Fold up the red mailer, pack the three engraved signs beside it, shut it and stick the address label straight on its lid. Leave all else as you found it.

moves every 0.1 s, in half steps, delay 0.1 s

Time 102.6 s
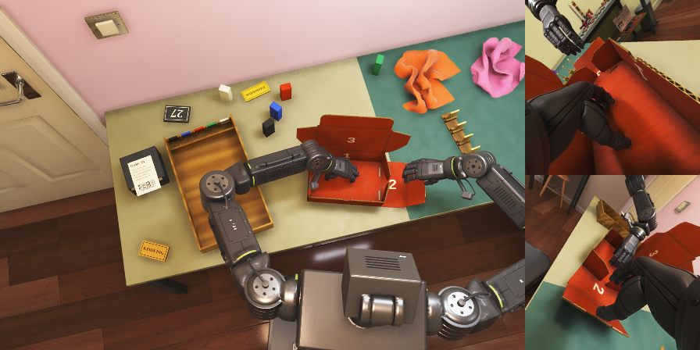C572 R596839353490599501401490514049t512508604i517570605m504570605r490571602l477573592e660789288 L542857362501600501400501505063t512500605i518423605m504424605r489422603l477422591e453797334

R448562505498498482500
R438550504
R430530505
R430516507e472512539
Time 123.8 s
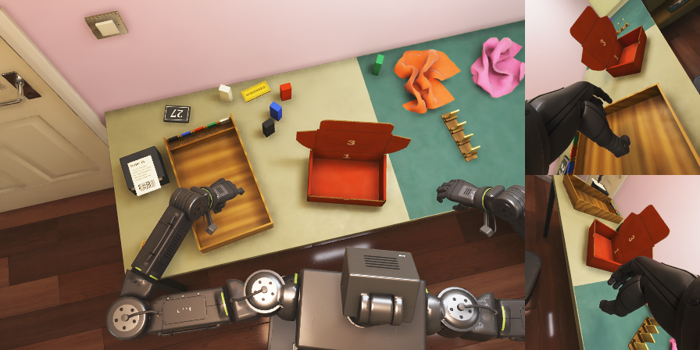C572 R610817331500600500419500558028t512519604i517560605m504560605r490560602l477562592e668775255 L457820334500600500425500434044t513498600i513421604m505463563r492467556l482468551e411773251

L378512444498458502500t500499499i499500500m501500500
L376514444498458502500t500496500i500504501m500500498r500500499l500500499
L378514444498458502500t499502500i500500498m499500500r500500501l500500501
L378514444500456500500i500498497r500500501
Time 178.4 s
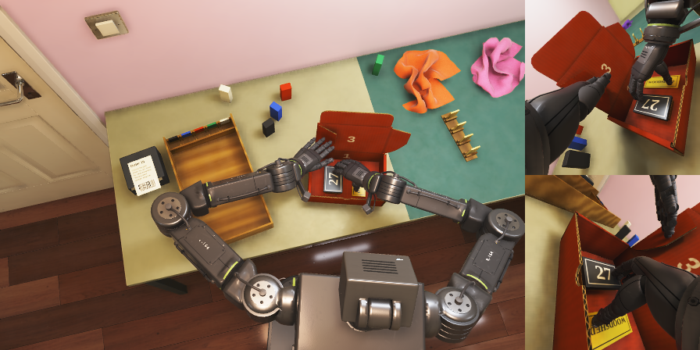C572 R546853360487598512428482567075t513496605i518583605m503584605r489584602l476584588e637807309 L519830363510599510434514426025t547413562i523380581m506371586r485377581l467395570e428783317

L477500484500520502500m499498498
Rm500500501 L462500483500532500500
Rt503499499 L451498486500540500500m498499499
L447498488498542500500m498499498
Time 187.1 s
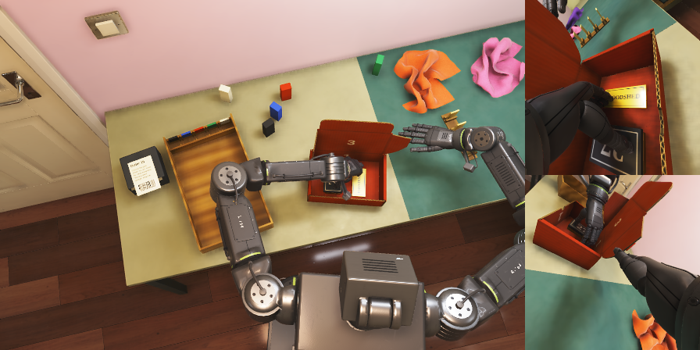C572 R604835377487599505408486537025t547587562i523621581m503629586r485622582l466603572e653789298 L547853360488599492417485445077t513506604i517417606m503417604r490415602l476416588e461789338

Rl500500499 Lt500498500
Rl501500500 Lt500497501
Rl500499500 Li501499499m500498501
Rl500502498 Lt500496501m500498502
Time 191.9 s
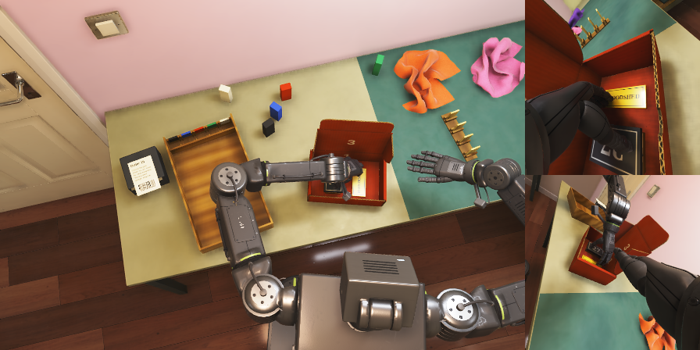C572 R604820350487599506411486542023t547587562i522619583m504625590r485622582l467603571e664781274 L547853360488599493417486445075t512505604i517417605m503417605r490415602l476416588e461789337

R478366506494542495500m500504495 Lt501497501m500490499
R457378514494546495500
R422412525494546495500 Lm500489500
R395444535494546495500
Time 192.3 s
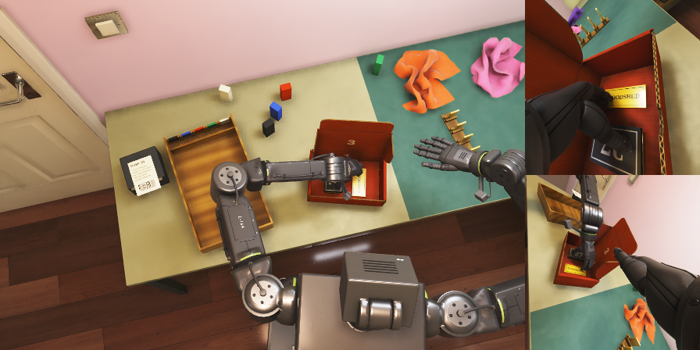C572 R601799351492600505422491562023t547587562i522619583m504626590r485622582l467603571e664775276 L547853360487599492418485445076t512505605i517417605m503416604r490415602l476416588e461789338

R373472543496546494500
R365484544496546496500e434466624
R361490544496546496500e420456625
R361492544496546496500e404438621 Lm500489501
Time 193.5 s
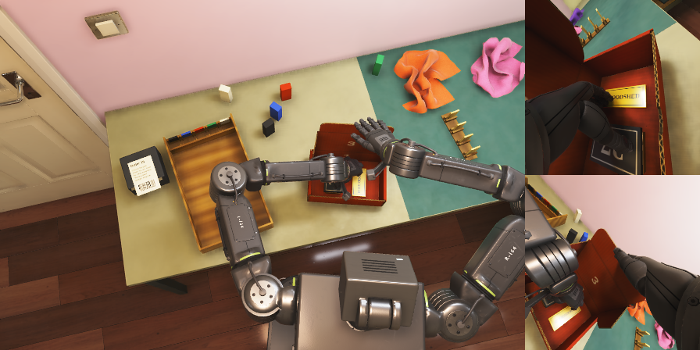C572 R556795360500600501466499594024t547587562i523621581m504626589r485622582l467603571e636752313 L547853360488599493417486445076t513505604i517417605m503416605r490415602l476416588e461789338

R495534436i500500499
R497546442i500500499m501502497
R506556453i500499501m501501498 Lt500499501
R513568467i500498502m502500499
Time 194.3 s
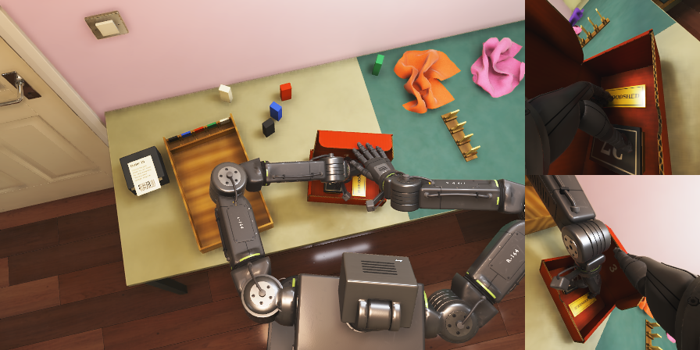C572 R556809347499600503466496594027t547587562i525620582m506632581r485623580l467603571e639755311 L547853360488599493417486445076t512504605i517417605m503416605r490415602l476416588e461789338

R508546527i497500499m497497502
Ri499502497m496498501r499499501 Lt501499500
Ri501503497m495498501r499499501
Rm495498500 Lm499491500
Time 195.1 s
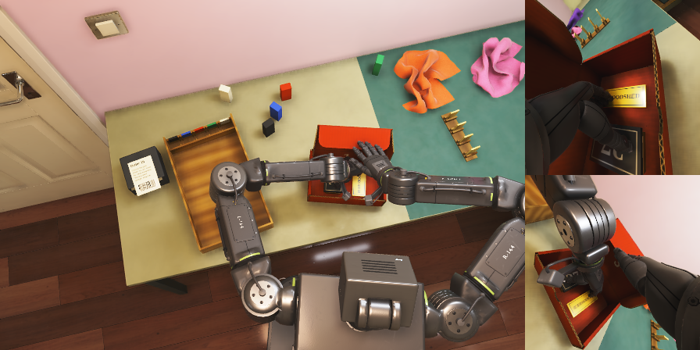C572 R557815351500600501466499594026t547587562i522620582m503632580r485622581l467603571e639759313 L547853360488599493417486445076t513505604i517417605m503416605r490415602l476416588e461789338

R506530546i500502498m497497504
R506530548m498497505
R504516526m498496505
R501500494i500501498m499495506r500498503 Lm499492500
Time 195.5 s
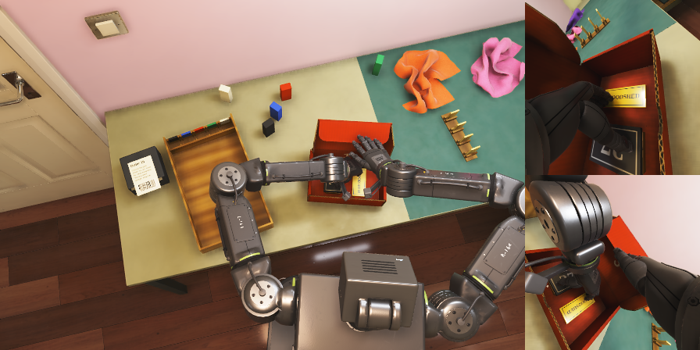C572 R557819357500600501466499594027t547587562i522621581m502632580r485622582l467603571e638761315 L547853360488599493417486445076t513505604i517417605m503416605r490415602l476416588e461789338

R499482468m499495507
R498470454i500499500r500500501
R498460458i500499501m499496506
R499452466m500497503r500501499
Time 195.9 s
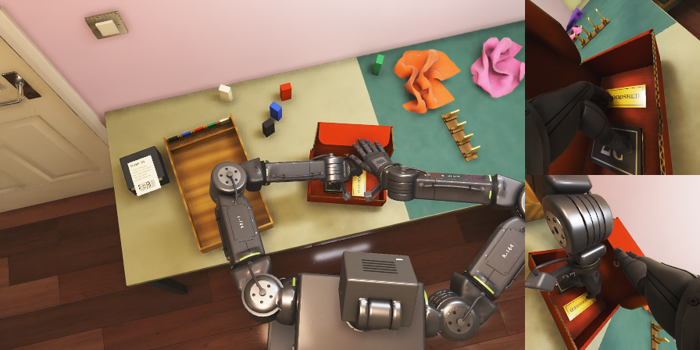C572 R557815353500600501466499594026t547587562i522621580m502630584r485621584l467603571e638760314 L547853360488599493417486446076t513505604i517417605m503416605r490415602l476416588e461789338

R500446480m500497503r500501499e501464486
R501440494m500497503
R500438504m500497504
R501436506m500500501 Lt500498501
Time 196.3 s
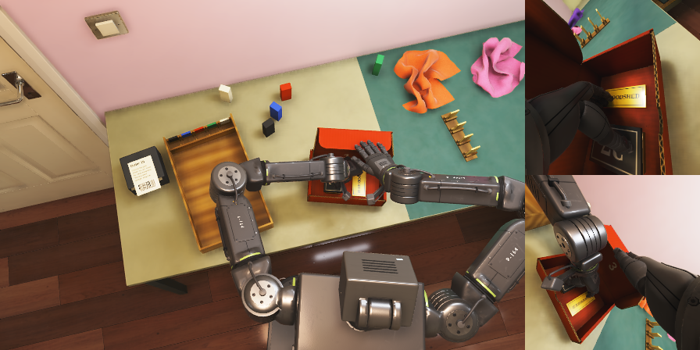C572 R557807350500600501466499594024t547587562i522621581m503626588r485621583l467603571e639754312 L547853360488599493417486446076t513506604i517417605m503416605r490415602l476416588e461789338

R500448504m500502498
R500468500m501503497
hold
hold
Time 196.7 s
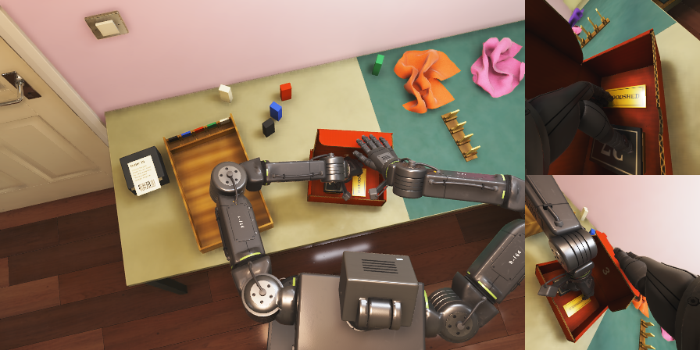C572 R557799350500600500466500594025t547587562i522621581m503628586r485622582l467603571e639750310 L547853360488599493417486446076t512505605i517417605m503416605r490415602l476416588e461789338

Lm500491501
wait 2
Lt500498500
hold
R502502502
hold
Lt500497501
Lm499491500
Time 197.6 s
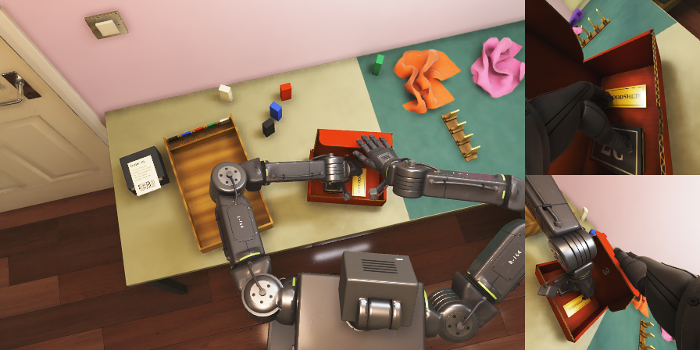C572 R557799350500600500466500594025t547587562i522621581m504629586r485622582l467603571e639750310 L547853360488599493417486445076t513505604i517417605m504416605r490415602l476416588e461789338

hold
hold
R535498489502492502500 L494474495
R570494478502484504500 L491428489
R598492468504470506500e600540397 L488388473
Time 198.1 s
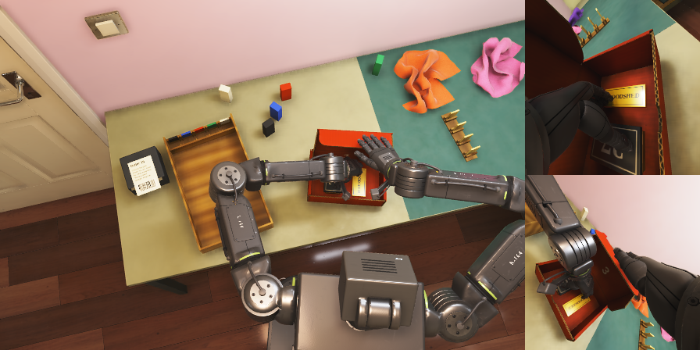C572 R559799350500600500465499593025t547587562i522621581m504629586r485622582l467603571e640751309 L546852360487599492418485445077t513503605i517417605m503410606r490415602l476416588e461788338

R603490461507462507500e600548381 L488368451t500501500m500505500
R599490461509454509500e588554376 L484374427t500502499m501507500
R593496464509452509500 L483382417m501507500
R587508466507452509500 L484380429
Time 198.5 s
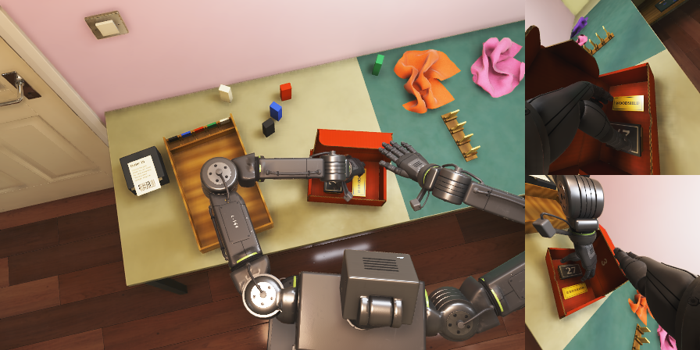C572 R576797344495600504446494584025t547587562i522621581m504629586r485622582l467603571e656758291 L545832352487599492418484445076t513504605i517417605m503414605r490415602l476416588e457779337

R581524463507452509500r500500499 L488372451t500501500e491426491
R567546460509450509500 L492362475e495404486
R551564458509450509500 L495358492494498501500e505396484
R535578459509450507500r500499500 L500362520484494501500e510394481
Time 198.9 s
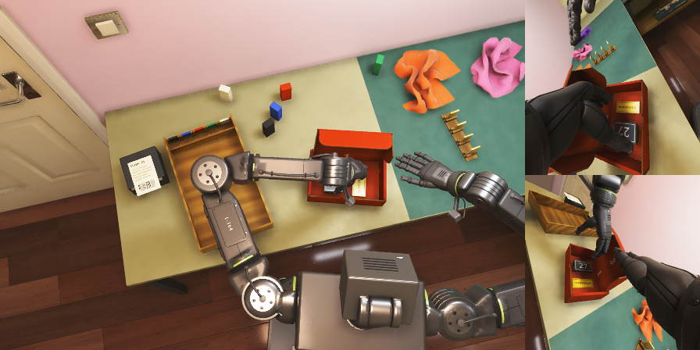C572 R588802339487599505425487565025t547587562i522621581m504629586r485620584l467603571e665768272 L543812345487599491418484445076t513505604i517417605m504416605r490415602l476416588e454767335

R525584460509452507500r500499500 L504374548472486500500e523406484
R519588460509452509500r500503496 L509410586464482499500e540436497
R519588462509450509500 L512444615460478497500e559462509
R519590462507450509500 L513478635460478497500e578486521
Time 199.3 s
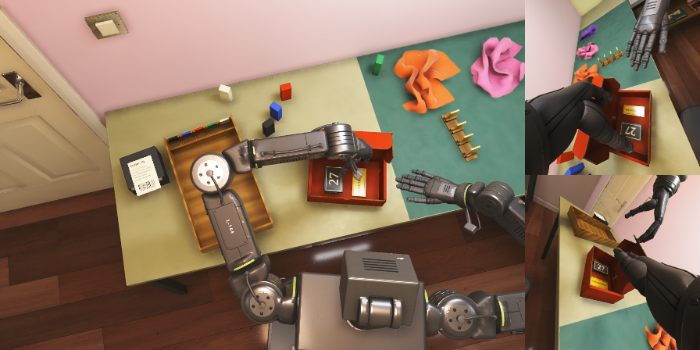C572 R593815332481598506411480542025t547587562i522621581m504629586r485618586l467603571e666774263 L544793353487596475422475443076t513505605i517417605m504416605r490415602l476416588e457751333

R517592460507452507500r500503496 L514498643460478497500e596494524
R516600456506464505500 L513526629464480497500e601514528
R512610453504476504500r500499500 L509550606470482497500e591536528
R494618458r500502497 L504548566482488498500
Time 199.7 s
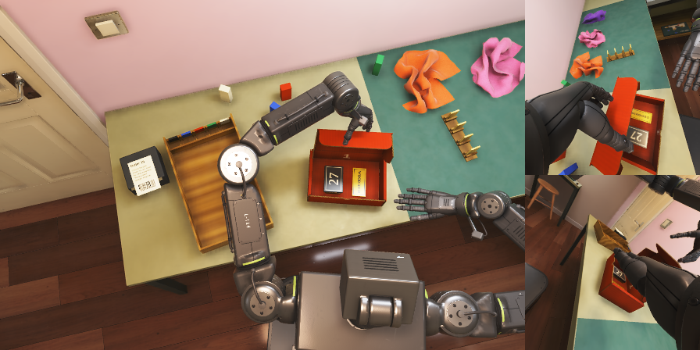C572 R596831326475597504405475518025t547587562i522621581m504629586r485619585l467603571e666777261 L547793375493588452428462441076t513505605i517417605m504416605r490415602l476416588e471750337

R469622468 L499532532
R436614483
R411604497
R393584515e470532623
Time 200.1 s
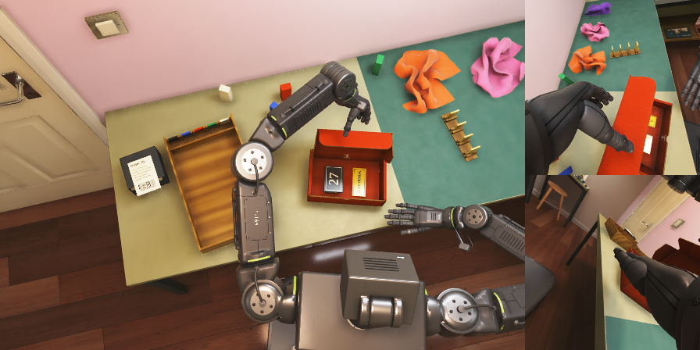C572 R590851321474597503405474515025t547587562i522621581m504629586r486619586l467603571e666780266 L547798381496585447430459441076t513505605i517417605m504416605r490415602l476416588e478754339

R388564526502500500500e457530632
R416538523e462516602
R451518514e477506558
Re490502523
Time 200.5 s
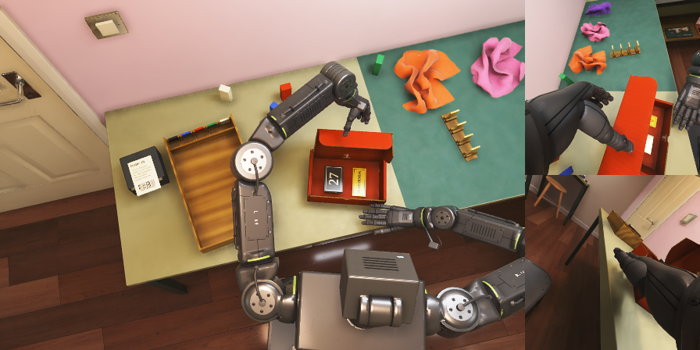C572 R575861325474597503405474515025t547587562i522621581m504629586r486619586l467603571e660785285 L547798381495585447430459441076t513505605i517417605m504416605r490415602l476416588e478754339

R494498499
hold
hold
hold
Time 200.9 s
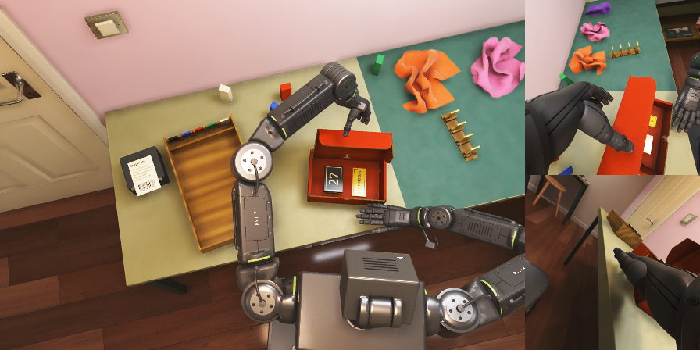C572 R574862325474597504405474515025t547587562i522621581m504629586r486619585l467603571e659785288 L547798381495585447430459441076t513505605i517417605m504416605r490415602l476416588e478754339

hold
R496496496 L496498496
hold
hold
hold
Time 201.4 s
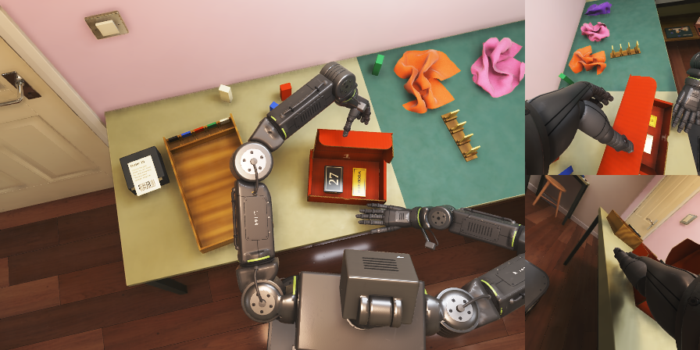C572 R573861325474597504405474515025t547587562i522621581m504629586r486619585l467603571e659785288 L547798381495585447430459441076t513505605i517417605m504416605r490415602l476416588e478754339

hold
R496498504 L495520492500498500500
R497498508 L493540487
L490554475498498500500
R496500504 L491556467496500500500
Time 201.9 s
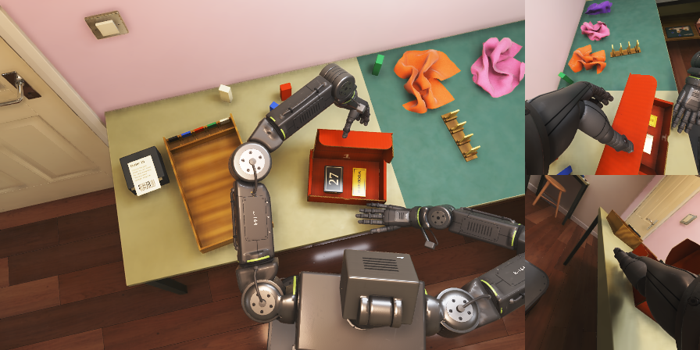C572 R573861326474597504405474515025t547587562i522621581m504629586r486619585l467603571e659785289 L547800380496585447431459440076t513505605i517417605m504416605r490415602l476416588e477755339

Rr500499500l499499501 L493554460498500500500e472516500
Rr500502497 L494552458502500500500e472508498
Rl499499501 L494552458510500499500e465500493
Rl499499501 L494550456520500498500
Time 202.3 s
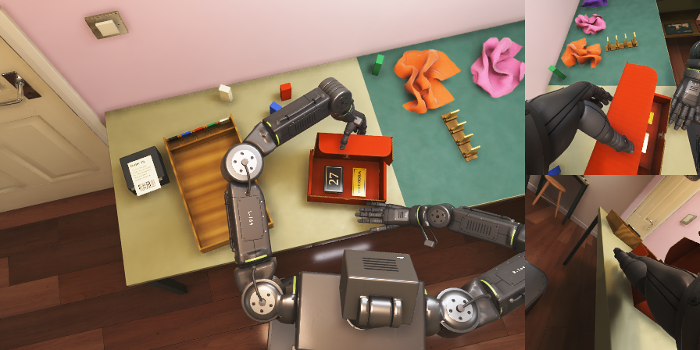C572 R573861326474597504405474515025t547587562i522621581m504629586r486618587l467603572e659785289 L546809375496584446431459441077t513506604i517417605m504416605r490415602l476416588e472758339

L494542454532500497500t499498500
Rl498499501 L494532452540500497500
L494526452546500496500t498497501
Rl498500501 L494524452546500494500t498496501
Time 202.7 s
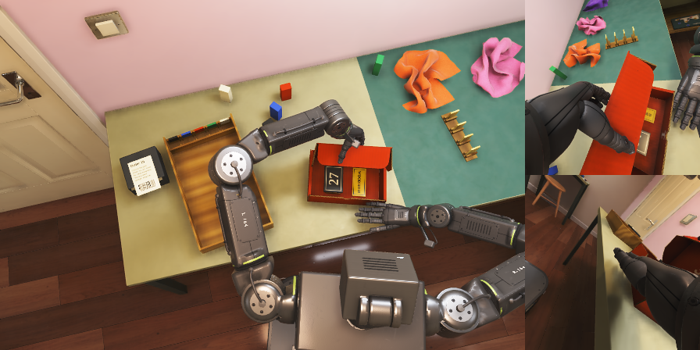C572 R573861326474597504405474515025t547587562i522621581m504629586r486619586l467602572e659786289 L545817368496591460431468435078t514507604i517416605m504416605r490415602l476416588e465755337

L494528454546502496500
Rl498501499 L494530456546502496500
Rl498499501 L494534456546502496500e497478490
Rl498501498 L496538456546502496500t498496501i502505502e498502500
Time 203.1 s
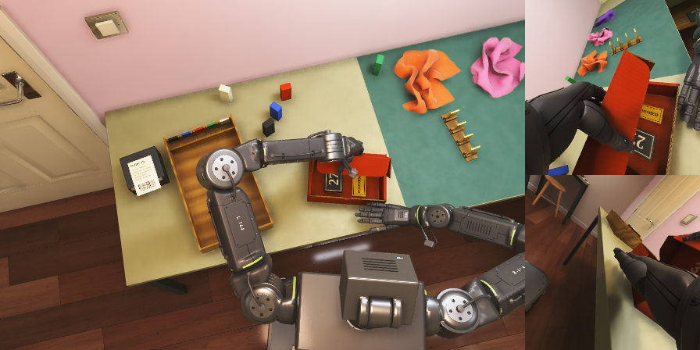C572 R573861326474597504405474515025t547587562i522621581m504629586r486619585l467603573e659786289 L545821362498599485431488429079t513506604i516412604m504416605r490415602l476416588e461749333

L496542456544502496500t498497500i503509503m500501500
L498546458544502498500t498497500i504513504
Rl497502497 L499552460544504498500t500496501i505513505m501503501r500504500l501503502
L499550468542502498500t499490502i502509503m500502501r500505500
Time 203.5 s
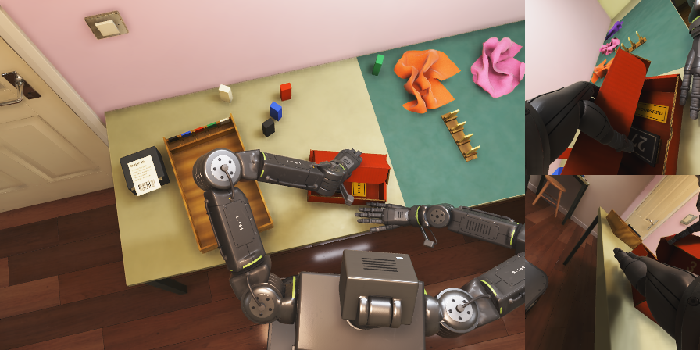C572 R573861326474597504405474515025t547587562i522621581m504629586r486619585l467602573e659786289 L544827357501599511431509428081t513505604i515409603m503414605r490415602l476416588e459751334

L499552468528502498500t500492502i501506502m500501500e514566521
Rl498502497 L497552470t500491501e515552517
L498540478502500500500t499494501
Rl498502496
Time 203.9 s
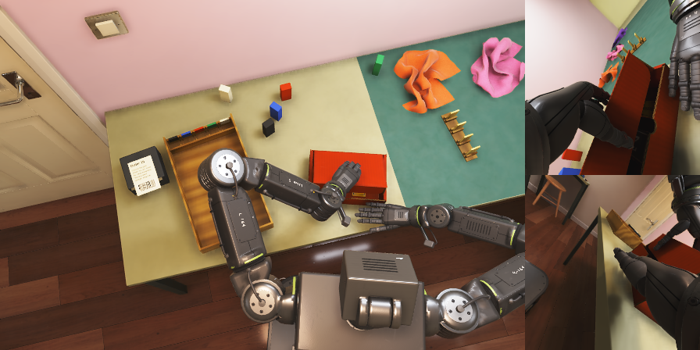C572 R573861326474597504405474515025t547587562i522621581m504629586r486619585l467603572e659786289 L544834352503596529430523432073t514500606i515412604m503416605r490420602l477419589e461762337

Rl497501496 L500510496498500502500i502508502m500501500
Rl497501496 Lt498495500i502509502
Rl497501496 Lt498494500i502509502m501502500
Rr500499500l497501496 Lt498492500i502510502
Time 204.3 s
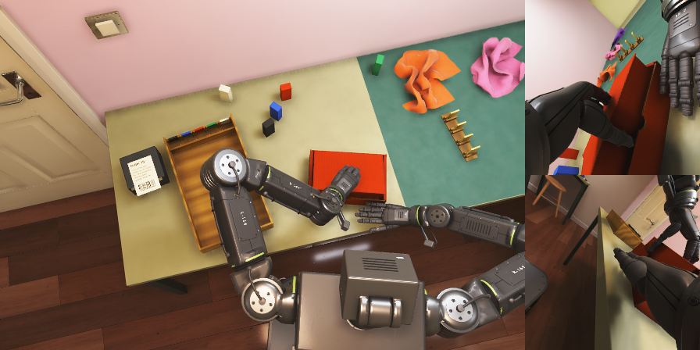C572 R573861326474597504405474514025t547587562i522621581m504629586r486619585l467603572e659785289 L544837350503596529431523432072t515499606i515413604m503416605r490420602l477419589e461764338

Rr499502497l497501495 L498502500494500502500t498494500i502509502r500501500l500501501
L498504496484498501500t498497500i502508502
L497506494476494502500t498500500i502506502
Rl496504493 L497506492472490502500t498501499m500501500
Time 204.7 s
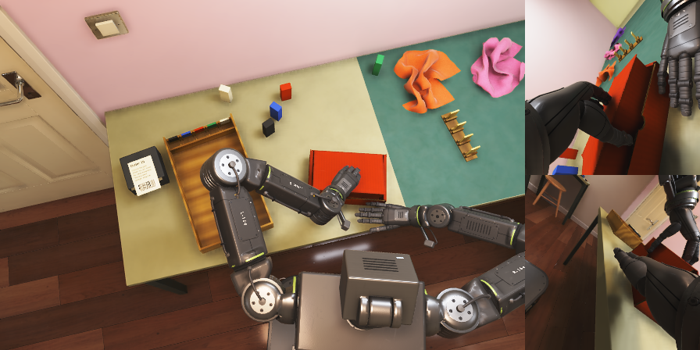C572 R573861326474597504405474514025t547587562i522621581m504629586r485618586l467603570e659785289 L544837350503596527431521431070t515498606i515414604m503416605r490421602l477420590e461764338

Rr500503496l497502498 L499506494470488503500t497502499i502505501m500501500
L499508494470486503500
Rl497500500 L502508496470486503500t499503500i501503501r500495500l499495498e512486501
Rl497500500 L502510496472484502500t500505500i501501501e516486503
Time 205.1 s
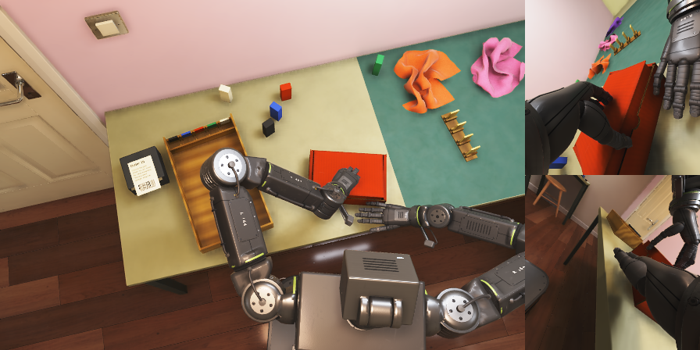C572 R573861326474597504404474514025t547587562i522621581m504629586r485619585l466604568e659785289 L544838349501599511435509424072t513500605i517415605m503415605r490421602l477421590e462762337

Rl497500500 L502510496476486502500
Rl497500501 L502510498i501502500m500503501
L500508498i501503500m500505502
Li501502500
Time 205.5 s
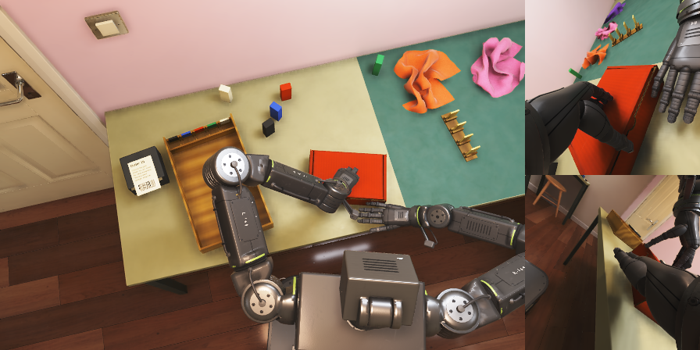C572 R573861326474597504405474514025t547587562i522621581m504629586r485619585l466604569e659785289 L545839348500600498441499419078t513505605i517415605m503413604r490416602l476417588e463760338

Rl497499501 Lm501506502
R498500500500500500500l497500500 L498500500500500500500
Rr500499500l497499500 Li499499500m501507502
Rr500502497l497499500
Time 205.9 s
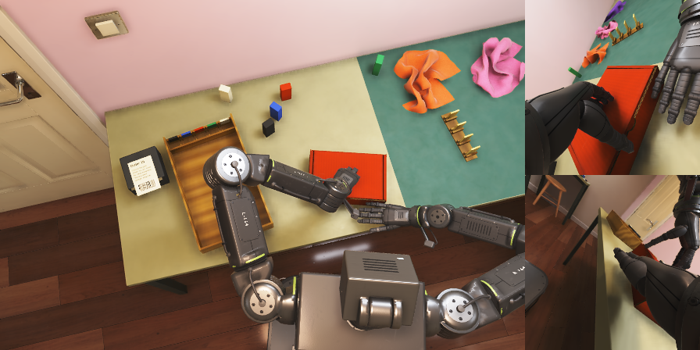C572 R573861326474596505405474514025t547587562i522621581m504629586r485619585l466604570e659786289 L545839348501600498442499419077t513505605i518417605m503414605r490416602l476417588e463760338

Rl497499501 Lm501507501
Rl497500500
Rl497499501 L498504496
L498510496498502502500m500506500
L498514496496502502500
Rl497499501 L498516496
